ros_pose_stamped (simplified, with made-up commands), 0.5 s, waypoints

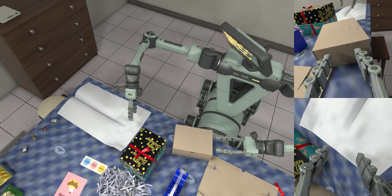R 504 -449 90, 36 16 -92, -89 -25 -39, 60. L 437 9 56, 27 -92 -29, -96 -28 0, 51. Camera 974 -117 972, -54 -28 -79, -47 88 1
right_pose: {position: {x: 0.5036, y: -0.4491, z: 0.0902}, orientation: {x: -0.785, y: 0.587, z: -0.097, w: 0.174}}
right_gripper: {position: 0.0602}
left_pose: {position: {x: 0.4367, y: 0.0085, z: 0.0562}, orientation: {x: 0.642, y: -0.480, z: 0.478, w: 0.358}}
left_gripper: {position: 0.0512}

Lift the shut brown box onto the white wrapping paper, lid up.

right_pose: {position: {x: 0.5032, y: -0.4250, z: 0.0911}, orientation: {x: -0.789, y: 0.573, z: -0.093, w: 0.202}}
right_gripper: {position: 0.0005}
left_pose: {position: {x: 0.4369, y: 0.0083, z: 0.0407}, orientation: {x: 0.643, y: -0.481, z: 0.478, w: 0.357}}
